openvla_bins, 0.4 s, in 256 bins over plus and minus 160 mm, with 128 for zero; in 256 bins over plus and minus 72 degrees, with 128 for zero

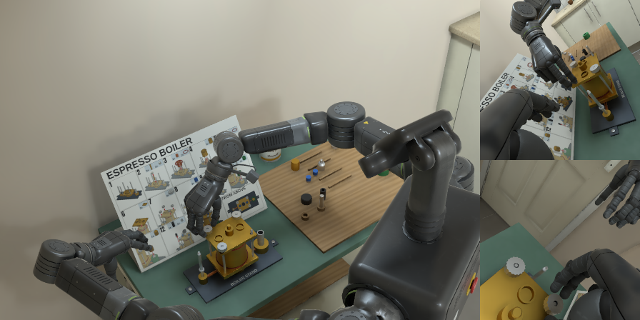R -84 173 1507, 4 76 64, -69 48 -53, 27, tips 15 26 124, 23 68 126, 6 68 125, -10 40 66, -21 39 60. L -256 246 1364, 24 57 79, -60 73 -34, 96, tips 15 12 123, 21 -106 124, 4 -106 125, -13 -107 122, -28 -104 102. Base. Camera 1281, -6 -75 -66

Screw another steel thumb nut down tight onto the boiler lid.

128 129 128 124 82 88 74 128 128 128 128 128 128 128 128 128 128 128 128 128 128 128 127 128 128 128 128 128 255 128 128 128 128 128 128 128 128 128 128 128 128 128 128 128 128 128 128
